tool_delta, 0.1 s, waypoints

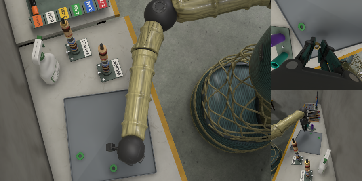R 10 1273 69, -1 100 -1, 49 1 87, 19. Camera 1371, 2 97 24, 100 -2 0

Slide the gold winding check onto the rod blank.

R538533438500500499496
